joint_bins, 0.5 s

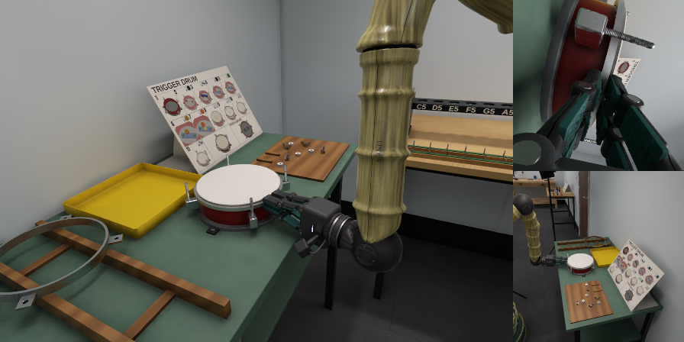R joints 125 -10 24 124 -141 -99 78, 727 -60 50, 95 -31 2, -2 0 100, 8. Torso joints 527. Base. Camera 490 482 417, 41 -80 -44, -90 -43 -6

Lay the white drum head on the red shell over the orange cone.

128 128 128 128 128 129 128 41 128 128 128 128
